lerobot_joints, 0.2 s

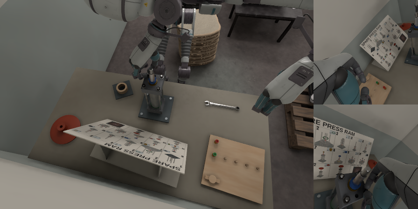R joints 161 29 -104 122 92 -105 135, 611 -51 241, 0 0 -100, 66 -75 0, 0, tips 21 44 134, 27 71 137, 9 55 79. L joints 149 69 -90 102 105 -72 -2, 722 349 303, 0 0 -100, -79 61 0, 4, tips 24 -41 133, 26 -76 135, 9 -54 93. Torso joints 287. Base. Camera 999 88 789, -42 -13 -90, -16 98 -6
{"right_j1.pos": 160.6, "right_j2.pos": 28.6, "right_j3.pos": -103.6, "right_j4.pos": 121.9, "right_j5.pos": 92.4, "right_j6.pos": -105.0, "right_j7.pos": 134.6, "right_grip.pos": 0, "right_thumb_x.pos": 21.3, "right_thumb_y.pos": 43.8, "right_thumb_z.pos": 133.7, "right_index_x.pos": 27.3, "right_index_y.pos": 70.6, "right_index_z.pos": 136.5, "right_middle_x.pos": 8.8, "right_middle_y.pos": 55.0, "right_middle_z.pos": 78.9, "left_j1.pos": 149.0, "left_j2.pos": 69.2, "left_j3.pos": -90.2, "left_j4.pos": 102.3, "left_j5.pos": 104.6, "left_j6.pos": -72.1, "left_j7.pos": -2.5, "left_grip.pos": 3, "left_thumb_x.pos": 23.8, "left_thumb_y.pos": -41.0, "left_thumb_z.pos": 133.1, "left_index_x.pos": 26.5, "left_index_y.pos": -76.2, "left_index_z.pos": 135.4, "left_middle_x.pos": 8.8, "left_middle_y.pos": -54.2, "left_middle_z.pos": 93.0, "t1.pos": 287.2, "forward.pos": 0.0, "left.pos": 0.0, "turn_left.pos": 0.0}

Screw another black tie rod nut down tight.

{"right_j1.pos": 160.6, "right_j2.pos": 28.6, "right_j3.pos": -103.6, "right_j4.pos": 121.8, "right_j5.pos": 92.3, "right_j6.pos": -105.0, "right_j7.pos": 134.6, "right_grip.pos": 0, "right_thumb_x.pos": 27.5, "right_thumb_y.pos": 65.5, "right_thumb_z.pos": 121.3, "right_index_x.pos": 31.2, "right_index_y.pos": 50.2, "right_index_z.pos": 123.0, "right_middle_x.pos": 8.8, "right_middle_y.pos": 56.0, "right_middle_z.pos": 78.9, "left_j1.pos": 149.0, "left_j2.pos": 69.2, "left_j3.pos": -90.2, "left_j4.pos": 102.3, "left_j5.pos": 104.6, "left_j6.pos": -72.1, "left_j7.pos": -2.5, "left_grip.pos": 3, "left_thumb_x.pos": 23.3, "left_thumb_y.pos": -40.6, "left_thumb_z.pos": 132.8, "left_index_x.pos": 26.5, "left_index_y.pos": -76.5, "left_index_z.pos": 135.4, "left_middle_x.pos": 8.8, "left_middle_y.pos": -54.2, "left_middle_z.pos": 93.1, "t1.pos": 287.2, "forward.pos": 0.1, "left.pos": 0.0, "turn_left.pos": 0.0}
